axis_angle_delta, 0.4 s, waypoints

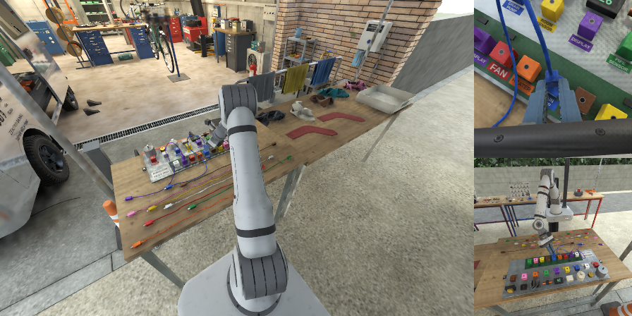R 713 -160 71, 50 35 -79, 58 -82 1, 12. Base. Camera -7 106 708, 60 -39 -70, -54 -84 0

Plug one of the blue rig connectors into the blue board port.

position: -0.1 0.0 -1.6; gripper: 0.0
base: 0.0 0.0 0.0
